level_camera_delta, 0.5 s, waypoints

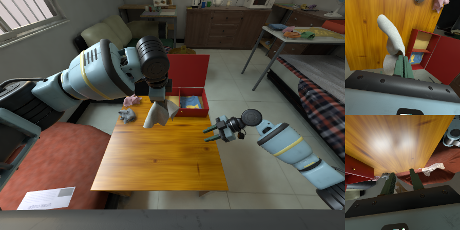R 170 508 292, -73 68 1, -1 0 -100, 38. L -45 320 356, 1 94 35, 4 -35 94, 2. Base. Head 0 50. Camera 1226, 0 77 64, 100 0 0

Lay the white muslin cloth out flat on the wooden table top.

R475487516501500537503 L500493481500500500501 B500500500
